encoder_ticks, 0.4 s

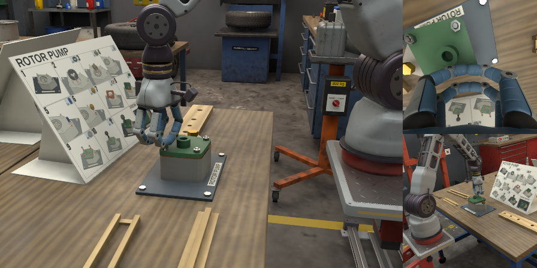R joints -16 26 113 0 41 -56, 784 141 82, 1 0 -100, 30 95 0, 0, tips 18 -9 131, 18 2 128, -18 5 130, -18 -5 130. Torso joints 344. Base. Camera 554 924 405, 16 -92 -34, -98 -18 1
1861,2343,3330,2045,2516,1414,0,18,-9,131,18,2,128,-18,5,130,-18,-5,130,344,0,0,2048

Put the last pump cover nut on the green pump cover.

1859,2343,3326,2045,2518,1419,15,18,-16,131,18,15,131,-18,17,131,-18,-17,131,344,0,0,2048
